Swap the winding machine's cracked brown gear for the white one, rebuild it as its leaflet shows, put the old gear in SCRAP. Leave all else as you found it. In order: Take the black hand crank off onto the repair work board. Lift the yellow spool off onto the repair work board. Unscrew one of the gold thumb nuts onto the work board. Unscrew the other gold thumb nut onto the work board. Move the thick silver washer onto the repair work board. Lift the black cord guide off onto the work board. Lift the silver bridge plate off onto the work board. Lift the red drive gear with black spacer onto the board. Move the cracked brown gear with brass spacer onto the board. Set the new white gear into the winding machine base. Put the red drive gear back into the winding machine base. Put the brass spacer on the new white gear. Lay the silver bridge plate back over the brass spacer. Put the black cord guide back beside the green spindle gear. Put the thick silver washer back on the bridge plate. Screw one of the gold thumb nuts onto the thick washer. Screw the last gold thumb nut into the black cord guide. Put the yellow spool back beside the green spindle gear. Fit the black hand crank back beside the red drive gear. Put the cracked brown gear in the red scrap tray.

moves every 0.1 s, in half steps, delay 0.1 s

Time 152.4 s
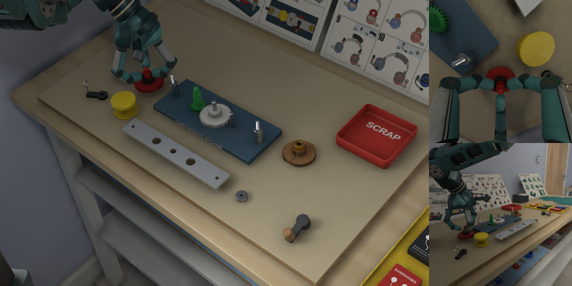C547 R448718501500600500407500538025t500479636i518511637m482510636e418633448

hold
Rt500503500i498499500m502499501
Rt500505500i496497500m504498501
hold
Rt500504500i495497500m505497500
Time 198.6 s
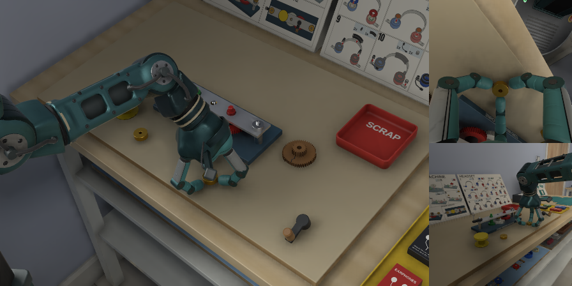C547 R479725434501600500407501538031t500477637i521512637m479512637e413653399

Rt500503500m504498500
Rt500499498i498499498m502499498
Rt500501497i496497496m503498497
Rt500502497i494497495m504497496
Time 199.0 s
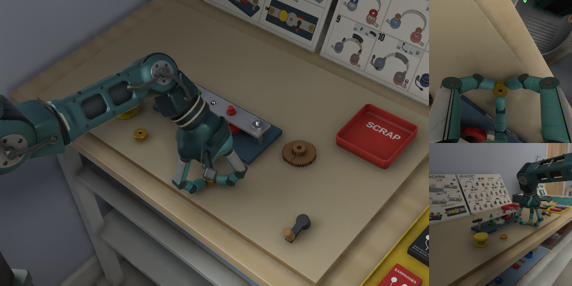C547 R479725434501600500407501538024t500479637i518510637m483510637e413653399

Ri495497497m504498498
R500500500t500504499i495497498
hold
Rm504497498
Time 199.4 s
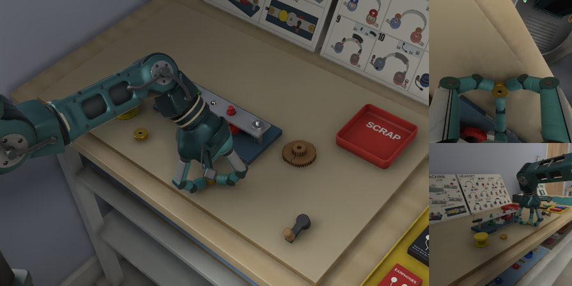C547 R479726434501600500407501538023t500479635i517510635m483510635e413653399

hold
R500496500
R502474501m504497498
R506446505
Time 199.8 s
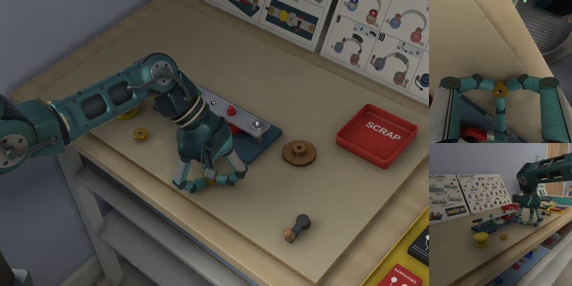C547 R479725434501600500407501538023t500480636i517510636m483510635e413653399

R521424518
R538414533i495496496m504497497
R559426551t500504498i494495496m505496497
R576450562t500503498i495496497m504497498
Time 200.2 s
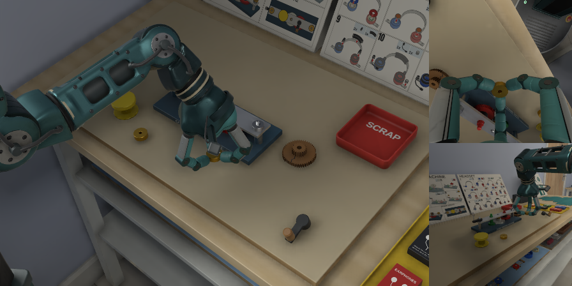C547 R483711438501600500407501538023t500480636i517510636m484510635e416652402

R580476566i496496497m503497498
R571494558i495496497m504497498
R547510540t500504498i494495497m505496497
R523518520t500505498i493495496m506495497
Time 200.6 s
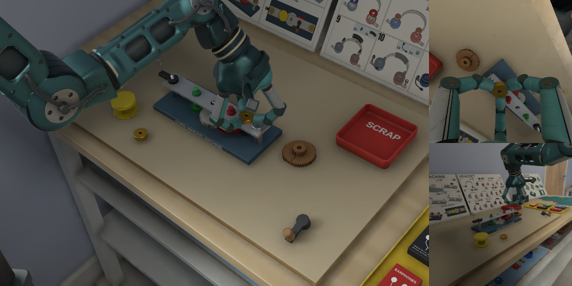C547 R499705451500600500407500537023t500480636i517510636m484510636e432647415

R506514505t500505497i493495495m506495496
Ri493495495m506495496
Rt500503498i496496497m503497497
Ri496496497m503497497
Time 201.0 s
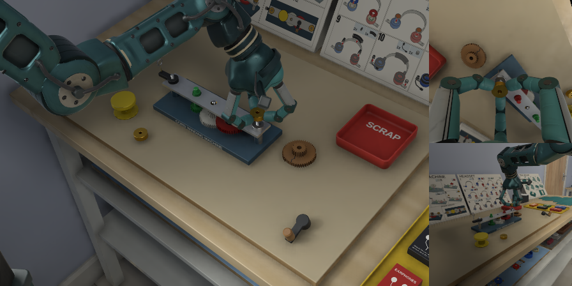C547 R502707453501600500407501537022t500480636i516509636m484509636e435645418

Ri496496497m503496497
Ri496496497m503496498
Ri496496497m503496498
Ri496496497m503496498
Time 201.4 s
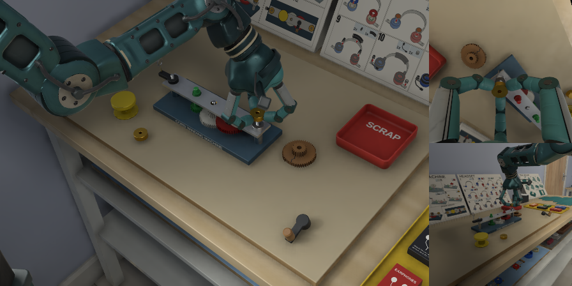C547 R502707453501600500407501537022t500480636i516510636m484509635e435645417

Ri496496497m503496498
Ri496496497m503496498
Ri496496497m503496498
R500502500i496496497m503496498
R498504499i496496497m503496498
R498508499i496496497m503496498
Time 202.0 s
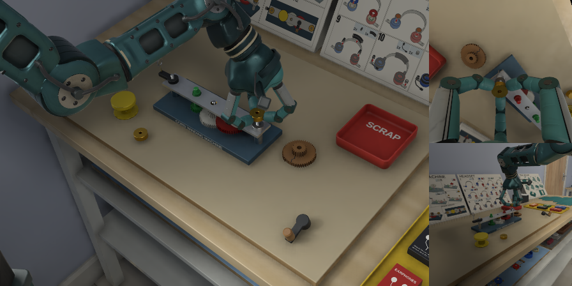C547 R502708453501600500407501537022t500480636i516510636m483510636e435645417

R498510499i496496497m503496498
R500512500i496496497m503496498
R502510501i496496497m503496497
Ri497496497m503496497
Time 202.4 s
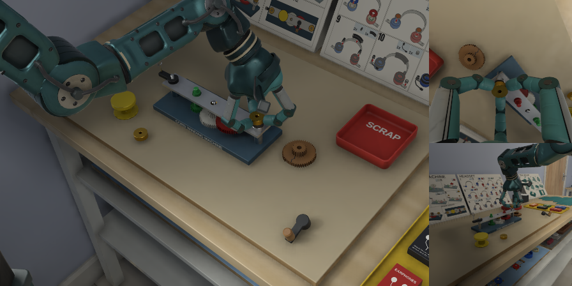C547 R502710453501600500407501538023t500480636i516510636m483510636e435645417

Rt500504498i496495497m503496498
R500500500i496495497m502496498
Ri496495497m502496498
Ri496495497m503496498
Ri496495497m503496498
Ri496495497m503496498
Ri496495497m502496498
R500500500500506500500i497495497m502496498
R500500500502536501500i497496498m502496499
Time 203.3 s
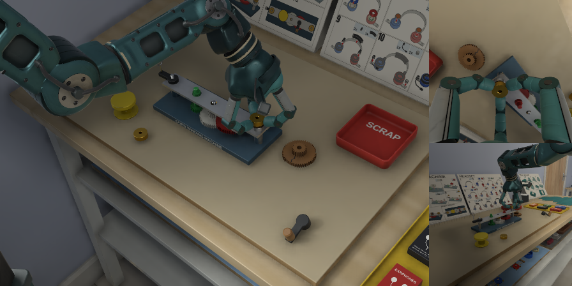C547 R502710453501600500407501538023t500480635i517510636m483510635e435645417

R500500500502568501500t500503499i498496498m501496499
R500500500499584502500i498496498m501496499
R500500500499588502500i498496498m502496498
R500500500500588500500t500503498i497496498m502496498
